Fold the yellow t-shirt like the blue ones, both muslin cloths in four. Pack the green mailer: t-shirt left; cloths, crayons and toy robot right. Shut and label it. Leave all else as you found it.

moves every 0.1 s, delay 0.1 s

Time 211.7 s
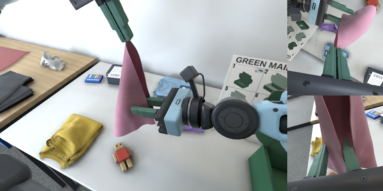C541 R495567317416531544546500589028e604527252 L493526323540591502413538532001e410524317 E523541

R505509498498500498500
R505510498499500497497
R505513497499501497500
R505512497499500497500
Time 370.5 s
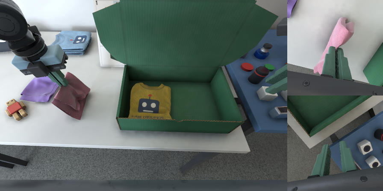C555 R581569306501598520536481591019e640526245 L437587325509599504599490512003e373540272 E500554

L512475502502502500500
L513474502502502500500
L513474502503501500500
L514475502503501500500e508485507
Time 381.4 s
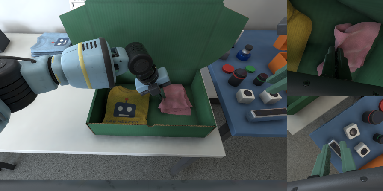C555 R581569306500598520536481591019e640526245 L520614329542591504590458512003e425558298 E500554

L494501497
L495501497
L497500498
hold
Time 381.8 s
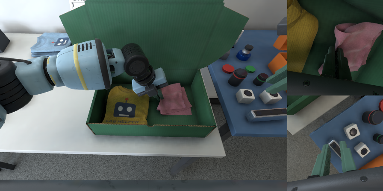C555 R581569306500598520536481591019e640526245 L518614328543590503590457511003e422558298 E500554

hold
L500500500
hold
L500500500500500500510
L499500500499500500505
L499500500499500500505
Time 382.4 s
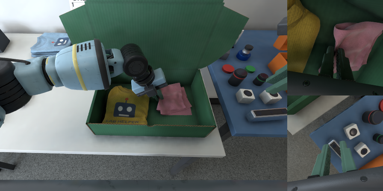C555 R581569306500598520536481591019e640526245 L517614328543590503590457511013e422558298 E500554

L499500500
L499500500500500500504
L499500500
hold
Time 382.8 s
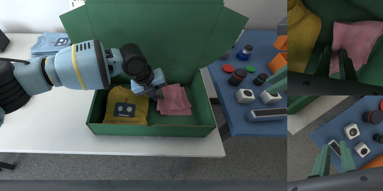C555 R581569306500598520536481591019e640526245 L517614328543590502590457512016e422558297 E500554

hold
L496500500501500503500
L492500500501500506500
L489498499500500508500
L487496499500500509500
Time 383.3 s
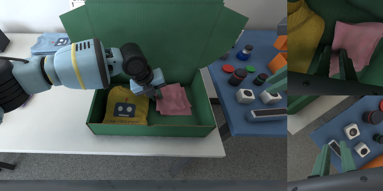C555 R581569306500598520536481591019e640526245 L514614328537593503592463511016e422556298 E500554

L488491500501500509500
L490486500501500507500
L492482499501500505500
L494481499501500503500e499483502
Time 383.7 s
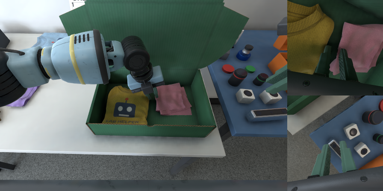C555 R581569306500598520536481591019e640526245 L510611328527596504596473511016e422552299 E500554

L495481499501500502500
L494481499
L494481498500500501500
L493481499501500502503
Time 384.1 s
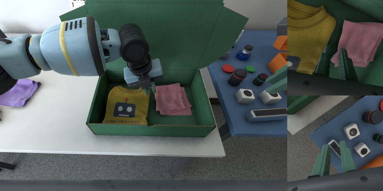C555 R581569306500598520536481591019e640526245 L507601327524597506596476511016e420545299 E500554

L493481499
L493481499501500501500
L492482499501501501500
L492483499501501501500
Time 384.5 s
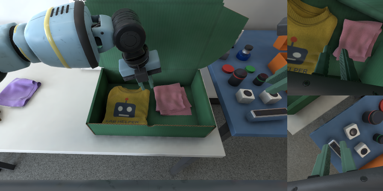C555 R581569306500598520536481591019e640526245 L504594327522597507597477510019e418541299 E500554

L493485499501500501500
L494487499
L495490499
L496493499
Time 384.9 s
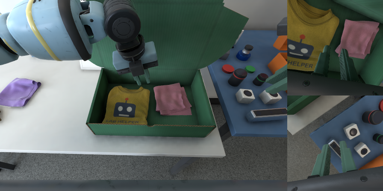C555 R581569306500598520536481591019e640526245 L501587326521597509597478509019e415538298 E500554

L498496500500500501500
hold
L500500500
hold
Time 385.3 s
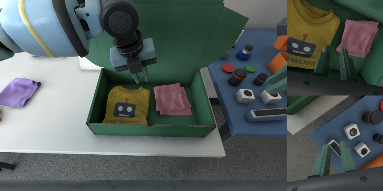C555 R581569306500598520536481591019e640526245 L500585326520598509597479509019e415537298 E500554

L499500500
L493498499e491496497
L485496497500501500500
L476495496
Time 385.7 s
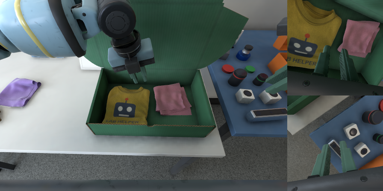C555 R581569306500598520536481591019e640526245 L497585326520598509597479509019e412536297 E500554

L470494494501502501503
L465493494
L460493494500502501504
L457494495500502501500e465496481
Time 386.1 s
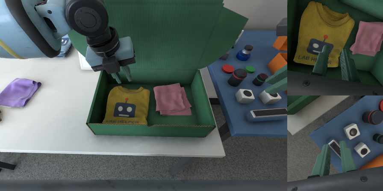C555 R581569306500598520536481591019e640526245 L484582324520598509598480507024e402536294 E500554

L457494495500502501500e466494479
L457495496500502501500
L456496497500502501500
L456499498500502501500
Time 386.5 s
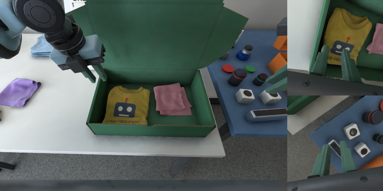C555 R581569306500598520536481591019e640526245 L463580322519598509598481503024e383535282 E500554

L456500499500502502503
L456501501499502502500
L456501502499502501500
L456503502499502501500e480502476
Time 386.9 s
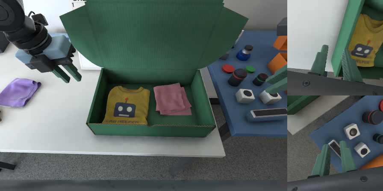C555 R581569306500598520536481591019e640526245 L446580322517598508598482500027e375536274 E500554

L455503503499502501500e482499476
L455504504499502501500
L456504505499502501503
L456506506499502501500
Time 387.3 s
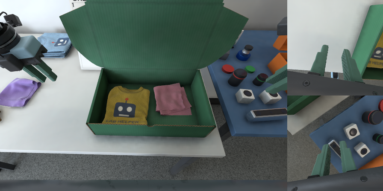C555 R581569306500598520536481591019e640526245 L424581324517598506599483497030e365537261 E500554

L456506506500502502500
L456507506500502502500
L457507507499502501500
L457508508499502501500
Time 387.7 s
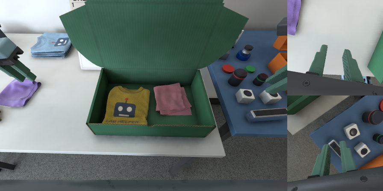C555 R581569306500598520536481591019e640526245 L407584327515599505599485494030e363538256 E500554

L458508508500502501503e496499492
L458508508500502501500
L458509508499502501500
L458512510499502502500
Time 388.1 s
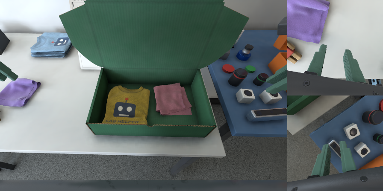C555 R581569306500598520536481591019e640525245 L388587330515599504599485491033e361538253 E500554

L457515513499503502500
L458517515499503501500
L460520515499502501500
L465523514500502501500
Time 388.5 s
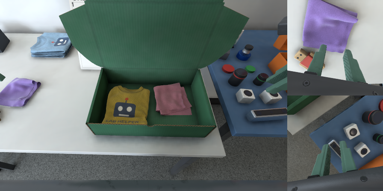C555 R581569306500598520536481591019e640525245 L370594336514599501598486488033e363541257 E500554

L472525512500502501500
L480525509500502501500
L487524507e509506512
L492522505
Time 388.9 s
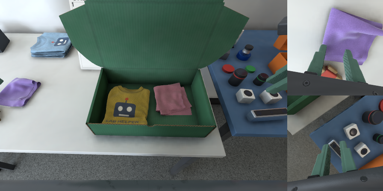C555 R581569306501598520536481591019e640526245 L359606341514599500598487485033e369545266 E500554

L495518503
L498512501500500501500
hold
hold
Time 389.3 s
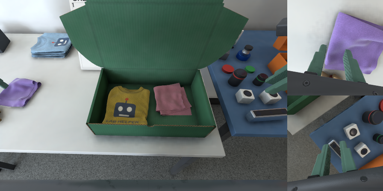C555 R581569306501598520536481591019e640526245 L357611342513599500598488485033e370547268 E500554

hold
L500502500
L500504500
L500507500
L501509500
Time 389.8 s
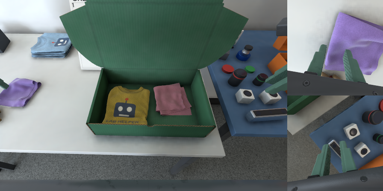C555 R581569306500598520536481591019e640526245 L357612342512599500598488485033e370548268 E500554

L501510500
L501509500500499500500
L501507500
L501506500
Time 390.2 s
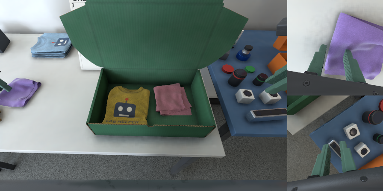C555 R581569306500598520536481591019e640526245 L358617342512599500598488485033e371550268 E500554

L500503500
hold
hold
L500500500
L500501500
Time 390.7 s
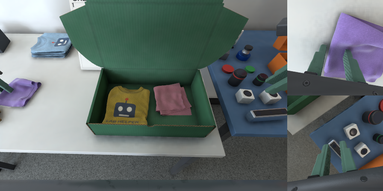C555 R581569306500598520536481591019e640526245 L358618342512599500598488485033e371550268 E500554

L500502500
L500502500
L501502500
L501502500
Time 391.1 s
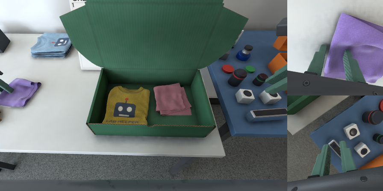C555 R581569306500598520536481591019e640526245 L358618342512599500598488486033e371550268 E500554

L501502500500500500494
hold
L502502500500500500494
L503501500
L503501499500500500494
